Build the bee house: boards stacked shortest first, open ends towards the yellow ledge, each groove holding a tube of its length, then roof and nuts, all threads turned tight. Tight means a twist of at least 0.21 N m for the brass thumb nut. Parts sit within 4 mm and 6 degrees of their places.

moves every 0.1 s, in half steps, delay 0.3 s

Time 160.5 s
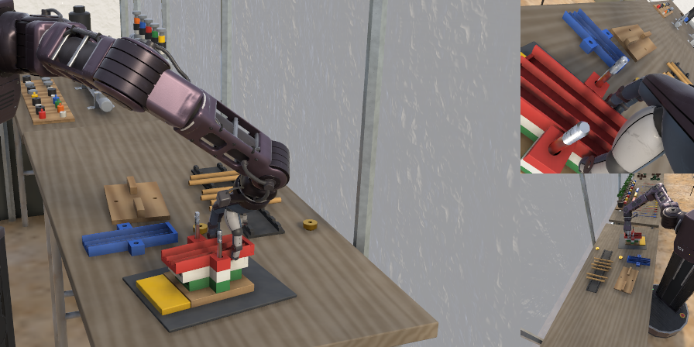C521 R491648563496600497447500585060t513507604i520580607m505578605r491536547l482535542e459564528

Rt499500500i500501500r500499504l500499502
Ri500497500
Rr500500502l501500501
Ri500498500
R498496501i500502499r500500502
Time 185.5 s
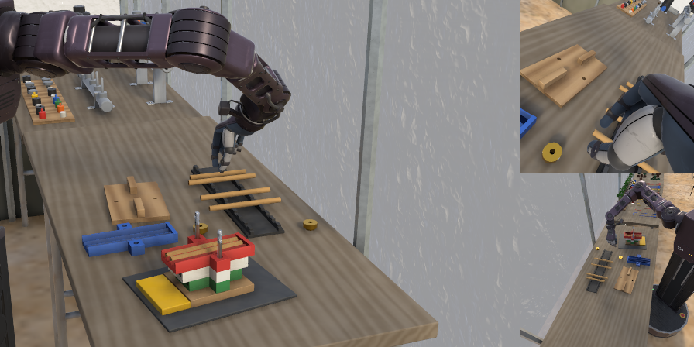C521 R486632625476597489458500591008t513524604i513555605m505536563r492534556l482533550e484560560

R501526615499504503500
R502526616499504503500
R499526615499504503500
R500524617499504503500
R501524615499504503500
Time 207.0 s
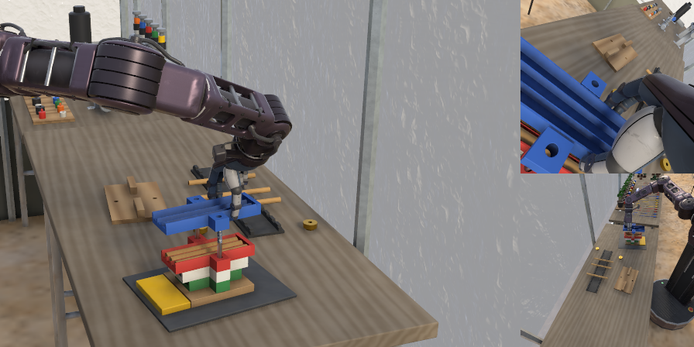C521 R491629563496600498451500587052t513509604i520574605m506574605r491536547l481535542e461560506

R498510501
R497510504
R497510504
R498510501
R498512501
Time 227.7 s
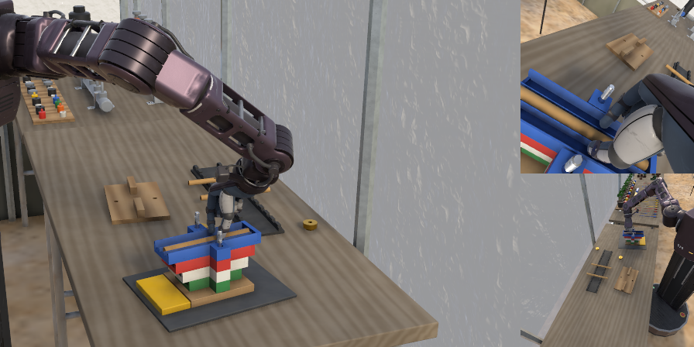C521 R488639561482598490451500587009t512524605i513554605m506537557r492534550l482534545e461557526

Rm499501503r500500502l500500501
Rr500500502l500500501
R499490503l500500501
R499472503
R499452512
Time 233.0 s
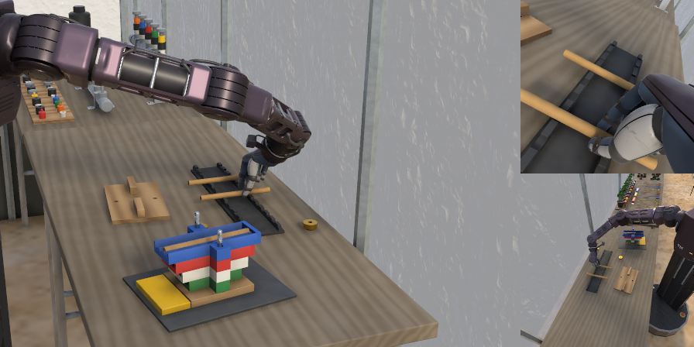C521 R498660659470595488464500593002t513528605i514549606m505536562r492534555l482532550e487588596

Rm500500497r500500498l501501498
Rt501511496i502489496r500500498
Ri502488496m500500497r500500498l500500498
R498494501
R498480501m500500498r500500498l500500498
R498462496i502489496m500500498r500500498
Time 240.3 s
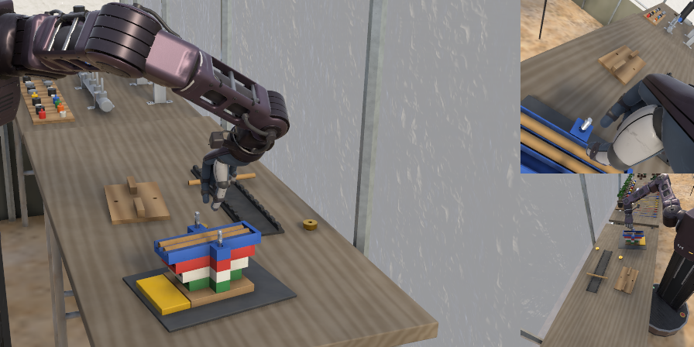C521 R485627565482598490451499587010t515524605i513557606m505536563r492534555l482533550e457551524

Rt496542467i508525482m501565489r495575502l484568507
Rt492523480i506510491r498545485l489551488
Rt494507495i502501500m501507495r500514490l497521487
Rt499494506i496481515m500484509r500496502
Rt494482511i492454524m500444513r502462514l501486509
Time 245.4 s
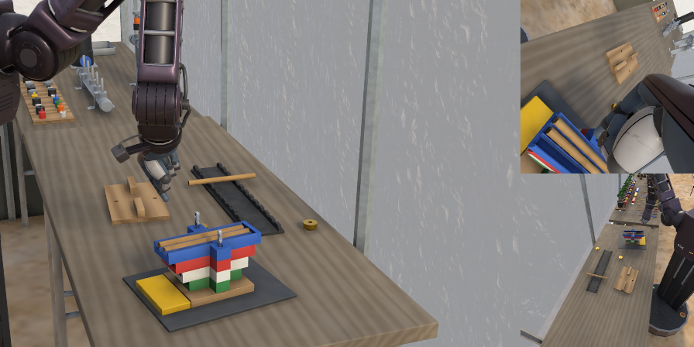C521 R465617550527596510452505587000t518537568i514540605m505536563r492534556l482532550e464515558

hold
R499500503
hold
R499500503
R499510503
R499522503
R498542501
R499560503e528550476
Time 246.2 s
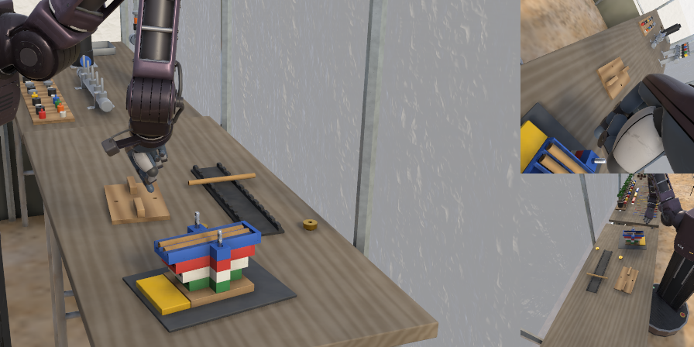C521 R462616551523596513451500587000t518537568i514540605m505536563r492534556l482532550e464516558

R499570503498500501500e534560473
R499570503e529560473
R499556503
R497542504500500500500
R496522502
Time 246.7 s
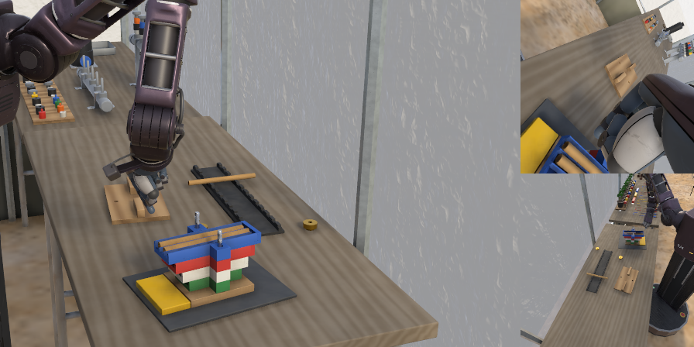C521 R462629551522597513451500587000t518537568i514540605m505536563r492534556l482532550e470527552

R499508503
R499500503
hold
hold
R499508503
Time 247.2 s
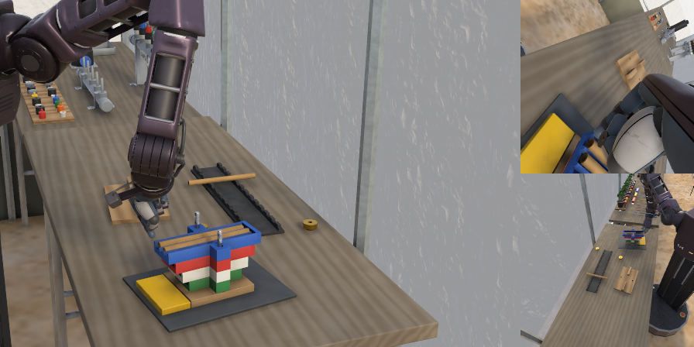C521 R462636551522597513451500587000t518537568i514540605m505536563r492534556l482532550e472532550

R499516503
R499522503
R499520503
R501514502
R502506504
R503500505
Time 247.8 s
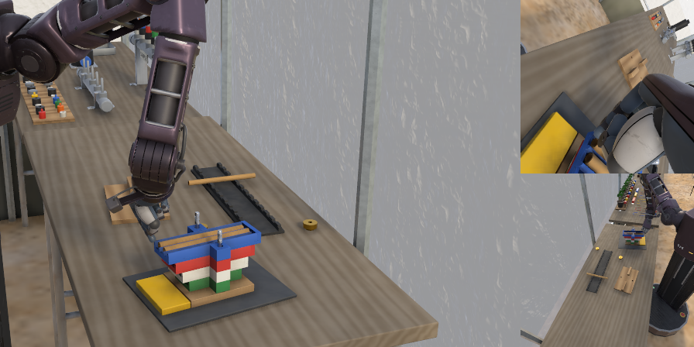C521 R462639551522597513451500587000t518537568i514540605m505536563r492534556l482532550e473535549

R503498507
R504498505
R504498505
hold
R499498503
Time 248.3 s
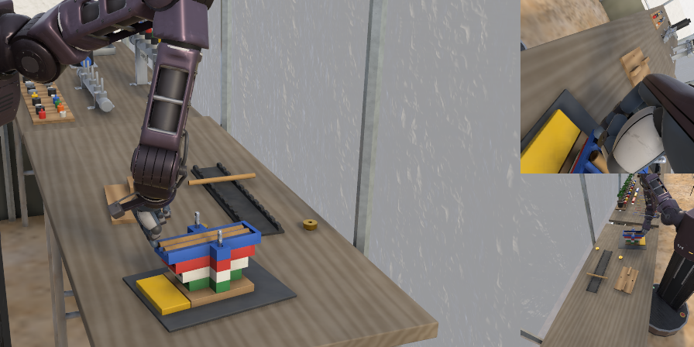C521 R463641552522597513451500587000t518537568i514540605m505536563r492534556l482532550e474535549

R494490501
R493482499
R491476500
R493478499
R494486501
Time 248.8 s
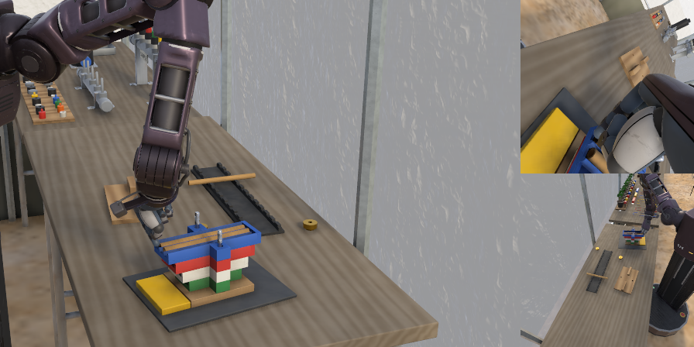C521 R463639552522597513451500587000t518537568i514540605m505536563r492534556l482532550e473534549

hold
hold
hold
R499480503
R499462503
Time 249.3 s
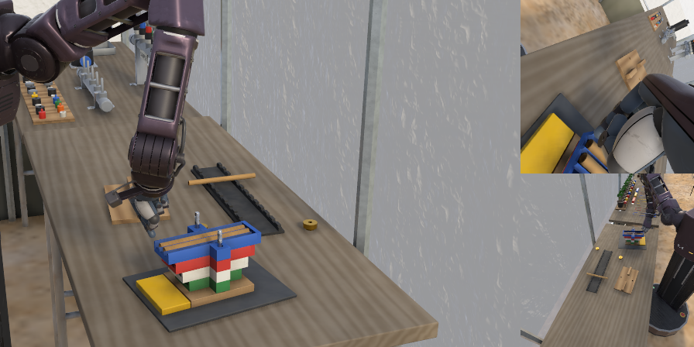C521 R462636551522597513451500587000t518537568i514540605m505536563r492534556l482532550e472531550

R498454501
R496458502
R499472503
hold
hold
hold
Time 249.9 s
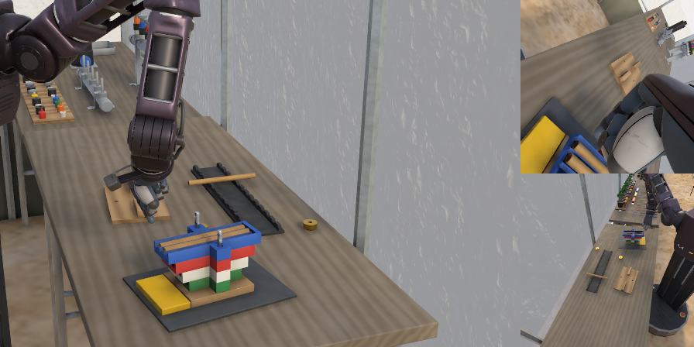C521 R462628551522597513451500587000t518537568i514540605m505536563r492534556l482532550e469524553

hold
Rt500500502i500503501
Rt499498515i498514503
Rt497484532i498532503
Rt496465534i499541499
Rt496456520i500535496l501500500
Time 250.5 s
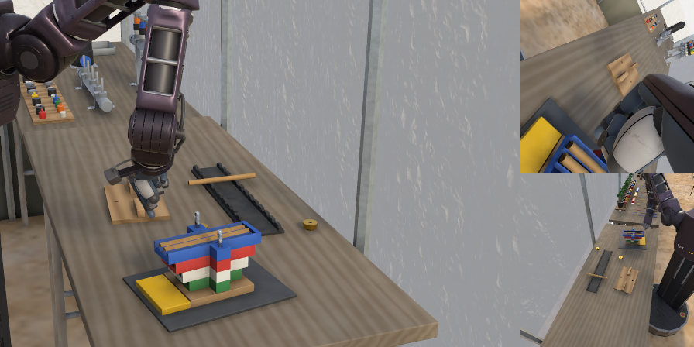C521 R462627551522597513451500587000t518537569i514542605m505536563r492534556l482532550e469524553

Rt498468506
Rt499483499
Rt499493499
hold
R499494503
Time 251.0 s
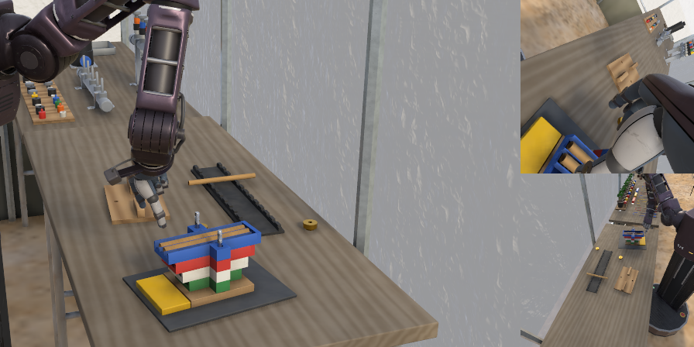C521 R462627551522597513451500587056t513494604i513588604m505536563r492534556l482532550e469524553

R499482503
R499466503
R497452504
R497452504
R497460504
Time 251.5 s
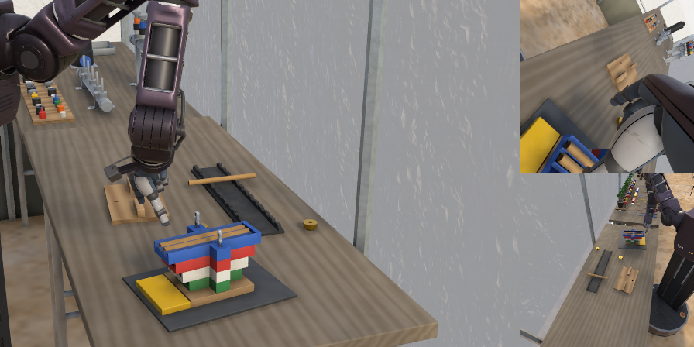C521 R462624551522597513451500587061t512489603i513589604m505536563r492534556l482532550e468521555

R499474503
hold
hold
hold
hold
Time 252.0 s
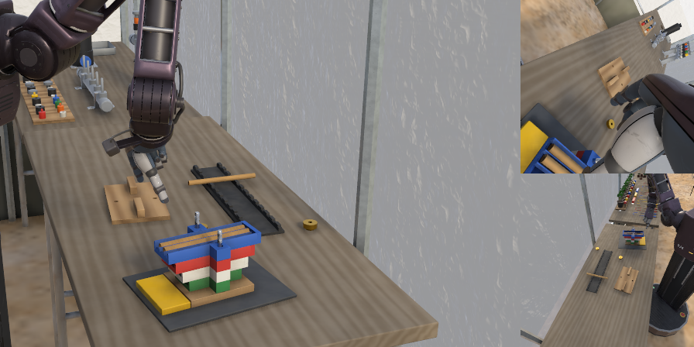C521 R462616551522597513451500587061t512489603i513589604m505536563r492534556l482532550e464515559

R502502504
R511510508503502496500
R526520517505502491500
R542528529507502488500
R559536541510504484500
R576540557515506480500e504530461
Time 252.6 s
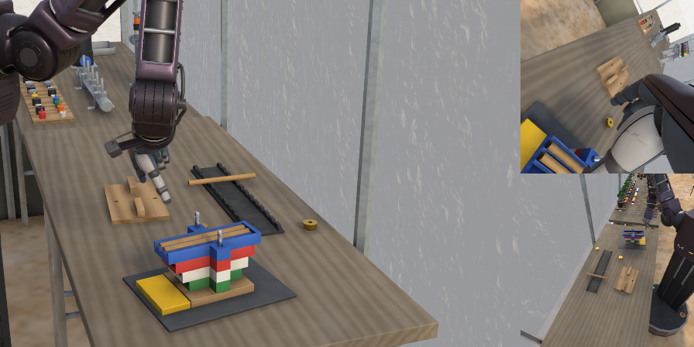C521 R464618552525596514452499587061t512489603i513589604m505536563r492534556l482532550e465517558

R590542573519510475500e504538452
R604536590523512474500e506546451
R615526609527516472500e511554453
R627512633532522474500e514564456
R627498652536524478500e520576462
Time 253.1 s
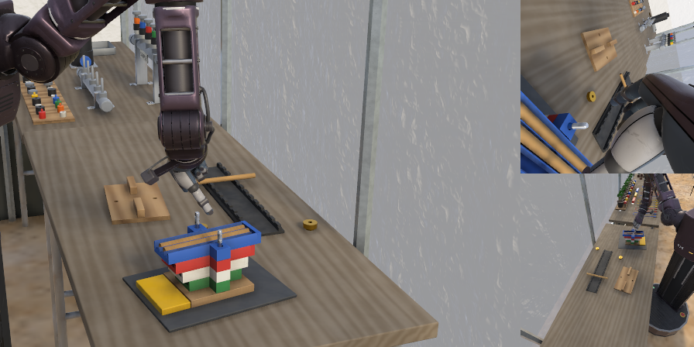C521 R484627567541588524456495590061t512489603i513589604m505536563r492534556l482532550e467525549

R619490678540524486500e533594476
R595488707539520497500e548610499
R556496737533510509500e565620534
R509504750523496520500e571618571
R474506745510488526500e568610592
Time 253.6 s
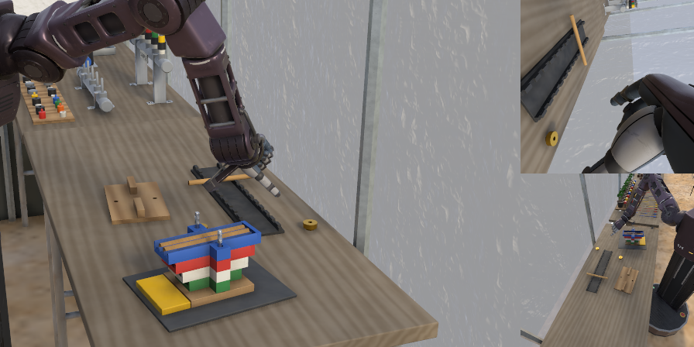C521 R514627605558572539471474592061t512489603i513589604m505536563r492534556l482532550e473544542

R461500726497486532500e556594610
R469486692486492535500
R481480648475498541500
R491472604470504545500
R489466571469504548500
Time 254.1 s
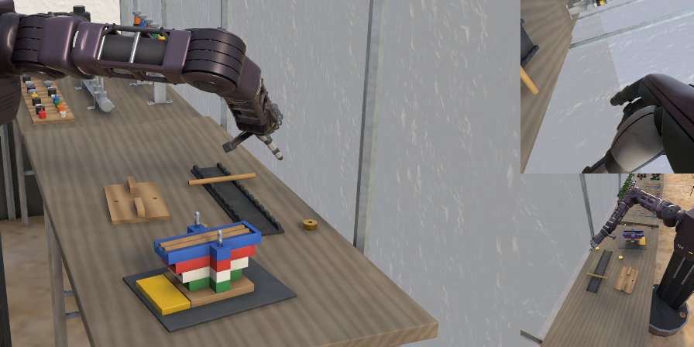C521 R511628661537581546474462589061t512489603i513589604m505536563r492534556l482532550e488568564

R484462550471504547500
R474462539471498547500
R465466530472492544500
R456472523473486537500e497512563
R450478517474480530500
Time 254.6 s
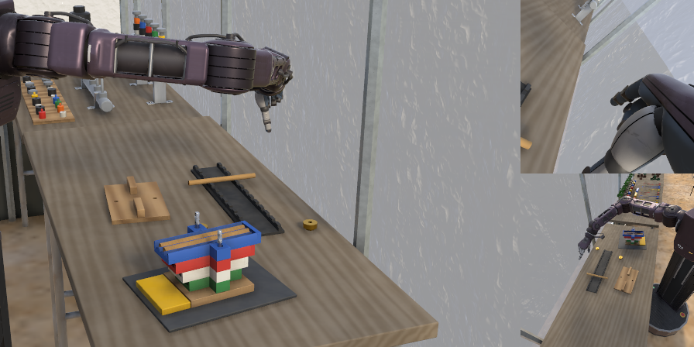C521 R507621678502597523488478597061t512489603i513589604m505536563r492534556l482532550e491573584

R449490509476476524500
R453492504479476521500
R457496503481478516500
R465496501485480511500
R473498499488484508500
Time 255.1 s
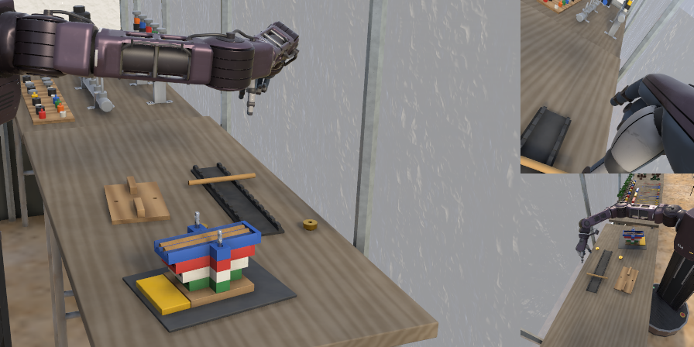C521 R496616681475597500476494597061t512489603i513589604m505536563r492534556l482532550e489575598

R481498498492490506500
R488498499
R495498498500498500500
hold
hold
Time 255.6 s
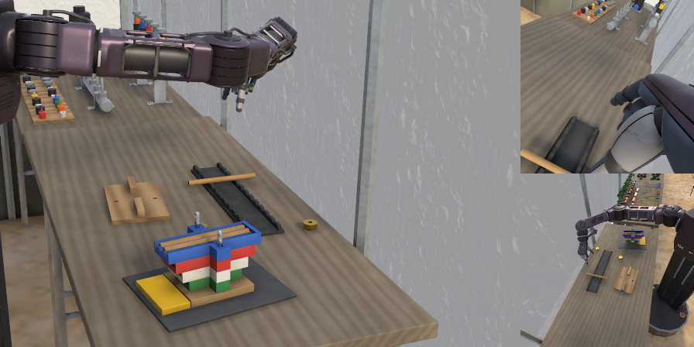C521 R490616681469594488465500594061t512489603i513589604m505536563r492534556l482532550e488575604

hold
hold
R496500497
hold
hold
R496498497
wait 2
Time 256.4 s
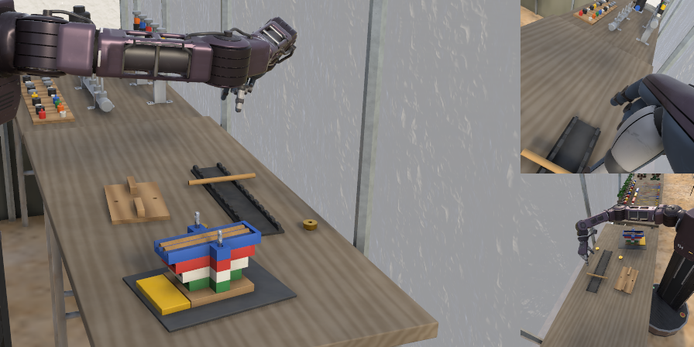C521 R490616681470595489464500593061t512489603i513589604m505536563r492534556l482532550e488575604

R497514499t500507501i500496501
R497536499t500517501i500488501
R497564499i500485501
R498584501t500513500i500486500
R497600499498500501500t500513500i500487500
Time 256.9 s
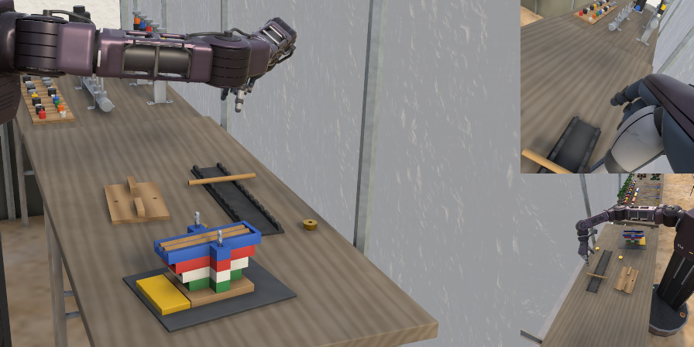C521 R490618681470595489465500594055t513493604i513587604m505536563r492534556l482532550e488576604

R497606499t500514500i500487500
R497604499t500513500i500487500
R497594499t500509500i500489500
R497572499t500501500i500497500l500500499
R497550499t501506499i501493499m500500498r500500498l500500498
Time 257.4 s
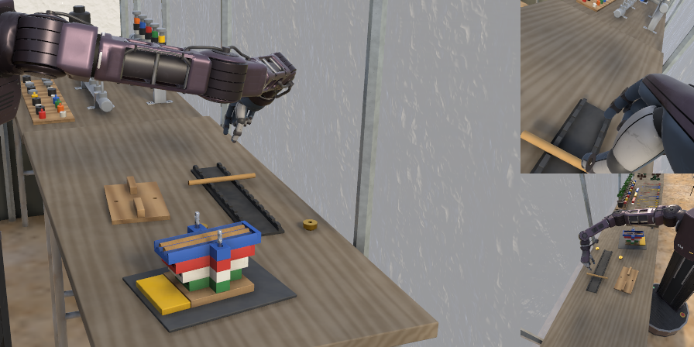C521 R490640681469594488464500593021t512516604i513564605m505536563r492534556l482532550e485587607

R497524499t500499500i500499500m500501500r500501500l500501500
R497508499t500504499i500495499m500500499r500500499l500501500
Rt500501500i499500500m500500501r500500501l500500501
Rt500503500i500498500
Rt500498501i500503501
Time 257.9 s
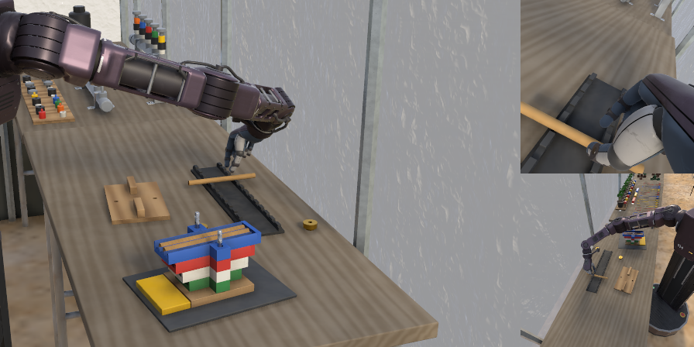C521 R489654681469594488465500593010t513523604i513555605m505537562r492534555l482533549e482593611

Rt500503499i500497499
Rt500499500i500501500
R497504499
R497518499
R497528499
R497530499
R497524499
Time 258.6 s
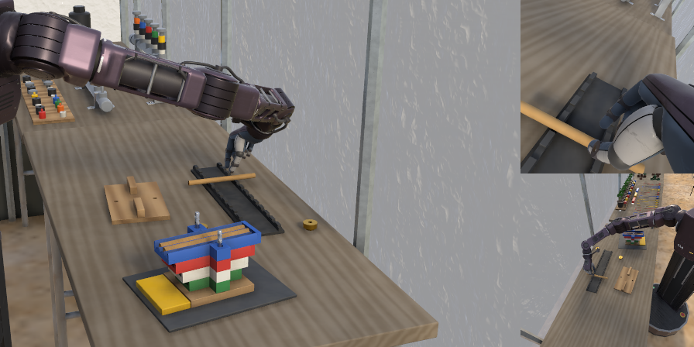C521 R489654681469594488464500593008t513524604i513555605m505536562r492534555l482533550e481593611

hold
hold
hold
Rt500504500i500497500
hold
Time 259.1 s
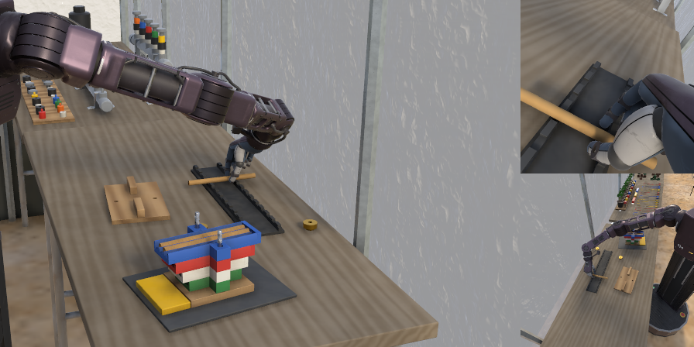C521 R489660681469594488465500593009t513524604i513555605m505536562r492534555l482533550e479596614

Rt500504500i500496500
Rt500504500i500496500
Ri500496500
Rt500499500i500496500
Rt500503499i500497499
Rt500508497i501493497m500500498r500500498l501500498
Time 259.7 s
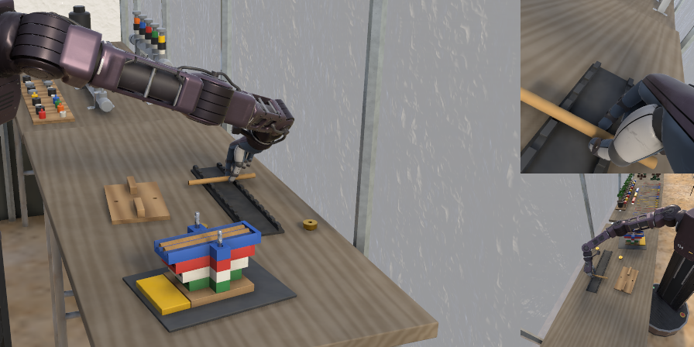C521 R489660681469594488465500593003t513528604i513551605m505536562r492534555l482533550e479596614

Rt501513496i502490496m500500497
Rr500500497
Rm500500497l501500498
Rm500500497r500500498
Rr500500498l500500498
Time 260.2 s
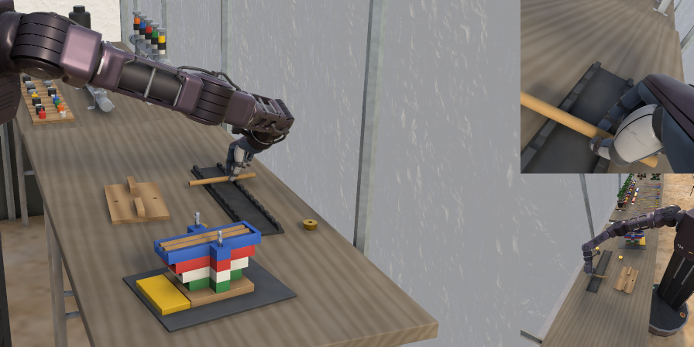C521 R490660681469594488465500593001t512529604i513549605m505537560r492534554l482533549e479596614

Rm500500497r500500498l500500498
R497488499
R497472499m500500498r500500498l500501498
R497448488501498497500m500500498r500500498
R497428470
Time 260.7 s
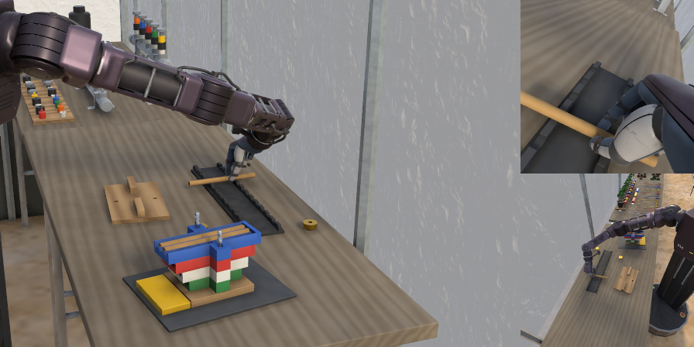C521 R489660681469594488465500593001t513530604i514549605m505537556r492534551l482533546e480596613

R499424441501498497500
R499436412501496497500t502511497m500501499r500501499l500501499e539446395
R496452393
R496458389502496499500
R497460386501494497500
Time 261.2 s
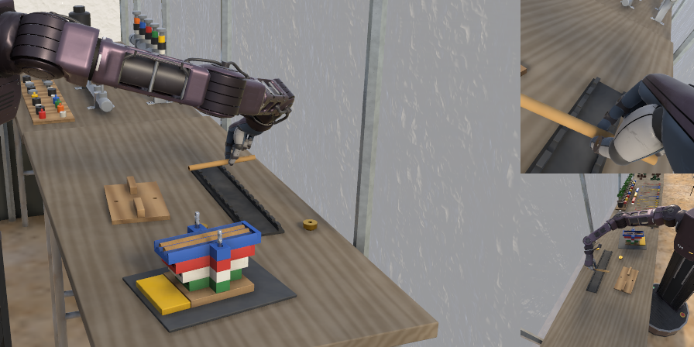C521 R490645671472595488463501593001t512530604i514549605m505537554r492534549l482534544e488586597

R497460386501494497500r499501499
R496460389501494497500
R498460388501496497500
R498462388501496497500
R499462385501496497500
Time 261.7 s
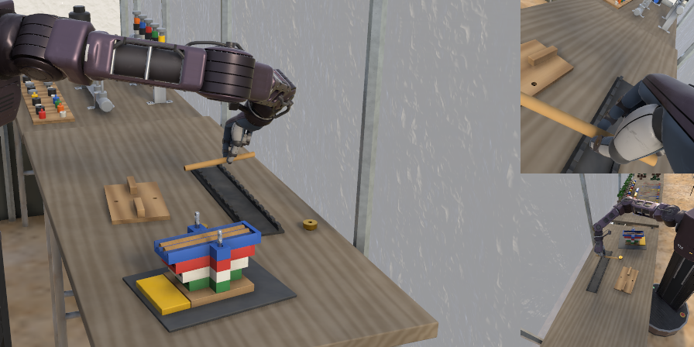C521 R489635644475596489459500591001t513530604i514549605m505538553r491535547l482535543e489571571

R499466385501494497500e464438424
R499470385501494497500e459448427
R499478385501494497500
R499484385501496497500
R498488384501496497500
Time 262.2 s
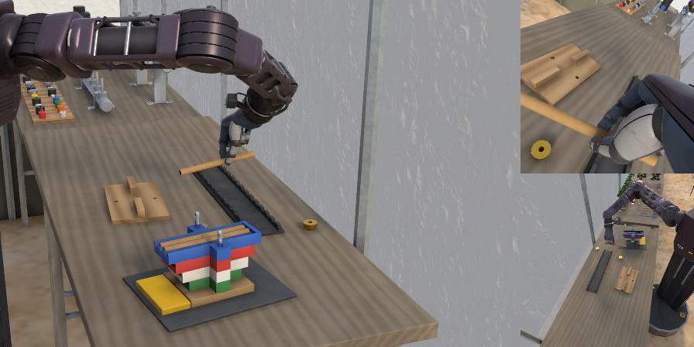C521 R489627616478597489456500590001t513530604i514549605m505538553r491535547l482535543e482554551

R498492384501496497500
R498496384501494497500
R499500385500494496500
R499500385500494496500
R498500384500496496500e459492464
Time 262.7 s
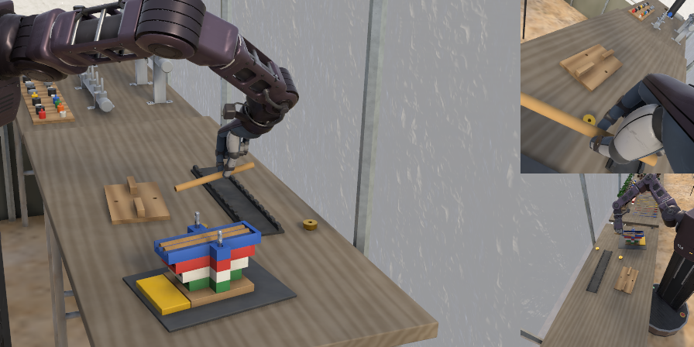C521 R489624588481598490453500588001t513530604i514549605m505538553r491535547l482535543e469547536

R498508393501496497500
R499526410501496497500
R500540438
R500544471t503511496r500501499
R499534494
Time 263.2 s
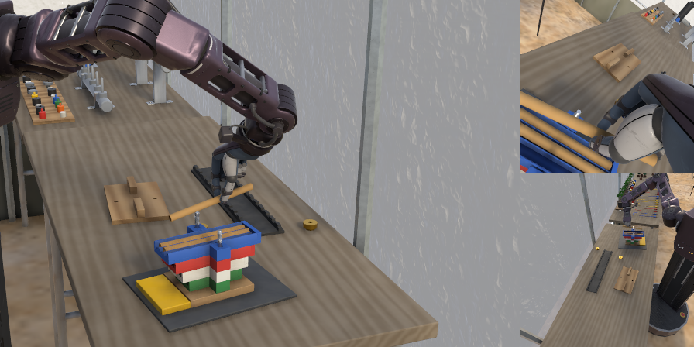C521 R489626561485598492450499586001t513530604i514549605m505538553r491535547l482535543e460547527

hold
hold
hold
hold
hold
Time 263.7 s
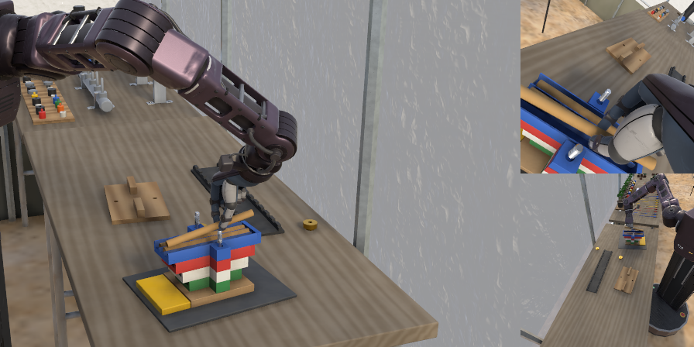C521 R489633557485598491449500586001t514530604i514549605m505538553r491536547l482535543e460551526

R500500504
R499500507
hold
hold
hold
R499510503499496498500
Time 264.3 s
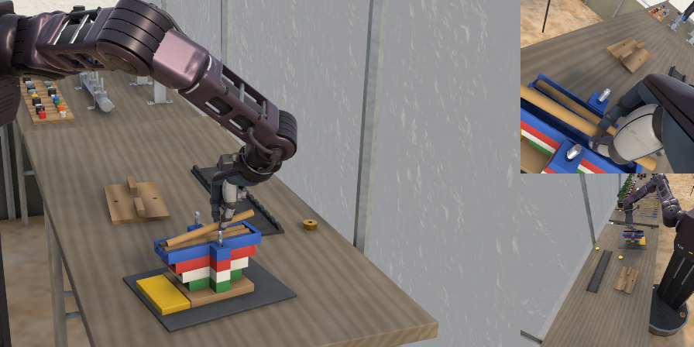C521 R490633557485598491449500586001t514530604i514549605m505538553r491536547l482535543e461551526

R499520503
R499524503500496500500t500511496
R499522503t500508497i501493497
R499514503t500503499i500498499
Rt501499500i500501500
Rt501497500i500503500
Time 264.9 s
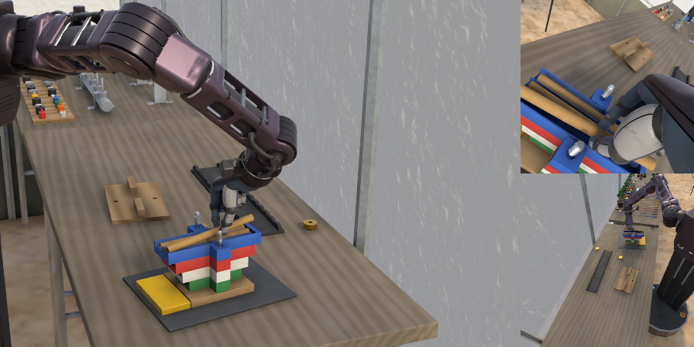C521 R490637557485598491447500585001t514530604i514549605m505538553r491536547l482535543e462553527

Rt501496500i500504500
hold
Rt499497500m500499503r500500501l500499502
Rt499497500m500500505r500498505l500499503
Ri499501500m500500505r500499504
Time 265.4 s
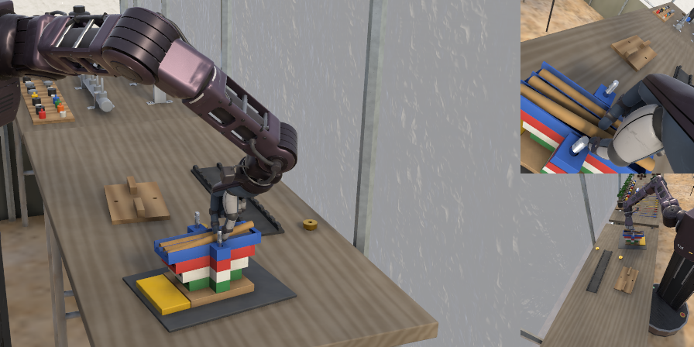C521 R490638557485598491447500585006t514526604i514553605m505538553r491536547l482535543e462554527

Rt499499500r500499506l501499504
Rm500500502
Rm500500502r500499504l501499503
Rr500500502
Rm500500502r500500501l500500501
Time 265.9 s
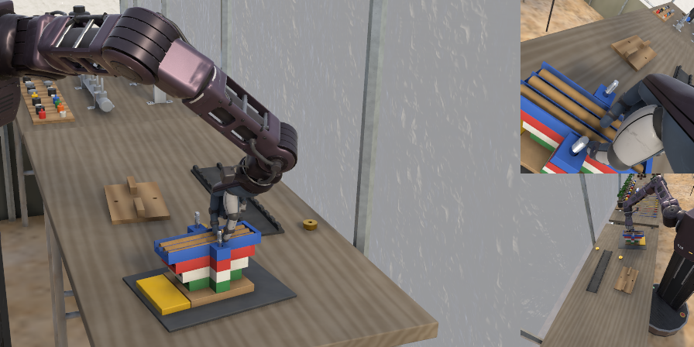C521 R490638557485598491447500585010t513523604i513555605m505537558r491534552l482533547e462554527

R499492503
R499482503
R497468504m500500501
R496454502e491472500
R496452502
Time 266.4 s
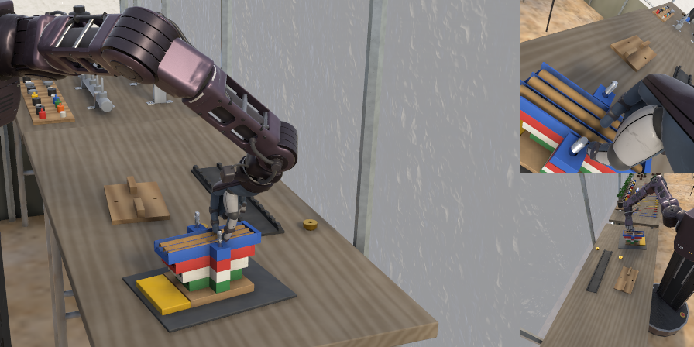C521 R490637557485598491447500585010t513523604i513555605m506537561r491534555l482533550e462553527

R499460503m500500501
R499476503
R499488503
hold
hold
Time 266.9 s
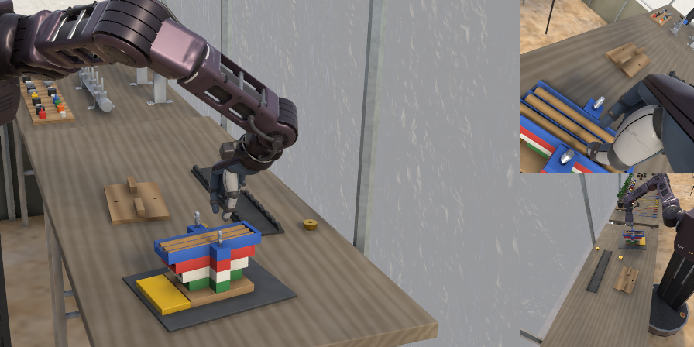C521 R490627557486599491447500585010t513523604i513555605m506537562r491534555l482533550e459547526

hold
B500501497
B501504488
B503508475
B505513461
B507517449
B508520439
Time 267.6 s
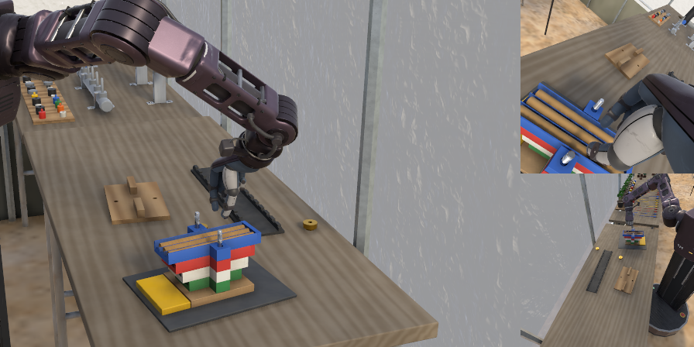C521 R488627555485598491449500586010t513523604i513555605m506537562r491534555l482533550e456547524

B510522430
B511524424
B511525423
B511526422
B510525425
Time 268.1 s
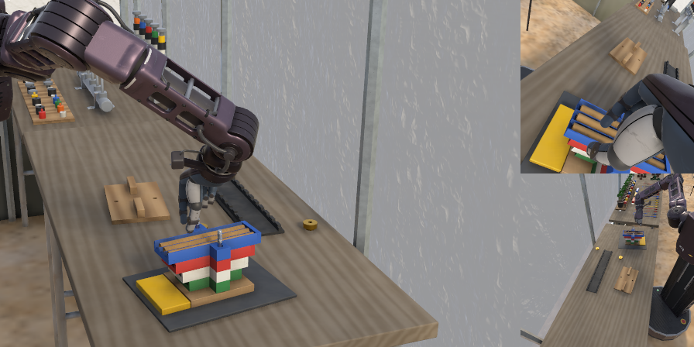C521 R472627538484598494468500595010t513523604i513555605m506537562r491534555l482533550e433547514

B510523427
B509520435
R501500502498500501500 B508518445
B506515455
B504510467
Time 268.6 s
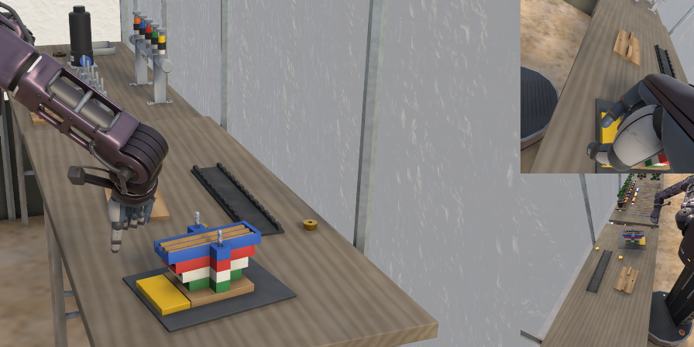C521 R447627521483599499495500600010t513523604i513555605m506537562r491534555l482533550e403547509

B502506481
R503500501
hold
hold
hold
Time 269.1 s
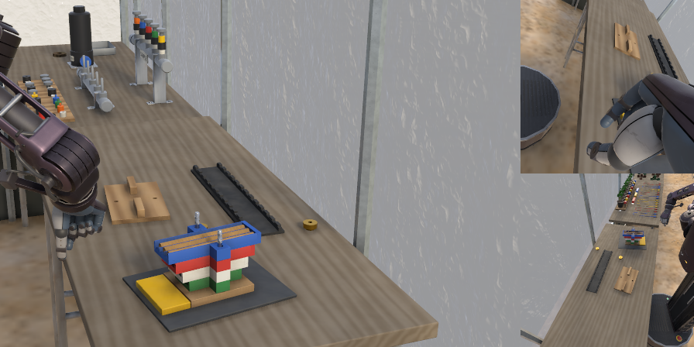C521 R434627516482598501508501600010t513523604i513555605m506537562r491534555l482533550e391547509

hold
R505498520t500489500i500511500
R512498541499496498500t500477500i500523500
R523500569499494498500t500468499i500528500
R528500588500492496500i501523499
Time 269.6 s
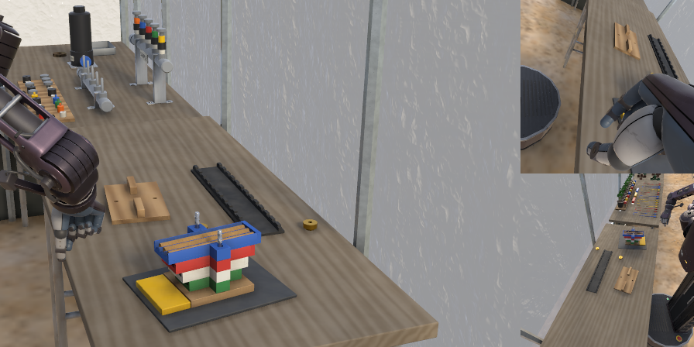C521 R434627516482598501508501600010t513523604i513556605m506537562r491534555l482533550e392547509

R532498605500492496500i501512498
R529498614500492496500i500504499
R527498618500492496500
R526500616502492495500e550500507
R523500615502492495500
